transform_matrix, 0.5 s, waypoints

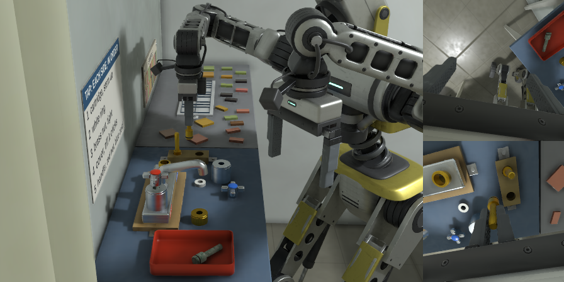R 324 -291 143, 0 -1 -100, -58 -82 1, 11. L 477 292 316, 0 0 -100, 0 -100 0, 110. Base. Camera 1023 858 728, -50 -75 -43, -83 56 0
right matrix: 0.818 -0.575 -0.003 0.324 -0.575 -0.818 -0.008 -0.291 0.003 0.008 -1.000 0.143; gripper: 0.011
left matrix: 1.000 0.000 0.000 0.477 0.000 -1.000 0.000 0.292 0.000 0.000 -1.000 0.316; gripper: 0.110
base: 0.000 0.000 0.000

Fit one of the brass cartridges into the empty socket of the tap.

right matrix: 0.817 -0.577 0.002 0.416 -0.577 -0.817 -0.005 -0.251 0.004 0.003 -1.000 0.144; gripper: 0.000
left matrix: 1.000 0.000 -0.001 0.477 0.000 -1.000 0.000 0.292 -0.001 0.000 -1.000 0.317
